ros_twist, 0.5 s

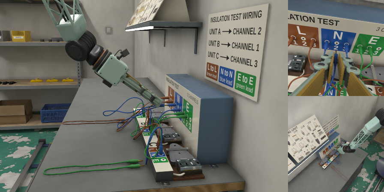R 796 655 155, 79 0 -61, 0 -100 0, 10. Base. Camera 618 -262 404, 14 96 -24, 99 -14 1

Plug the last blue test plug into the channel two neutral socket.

twist: {linear: {x: 0.053, y: 0.000, z: -0.020}, angular: {x: 0.00, y: 0.00, z: 0.00}}
gripper: {position: 0.000}
cmd_vel: {linear: {x: 0.000, y: 0.000}, angular: {z: 0.000}}
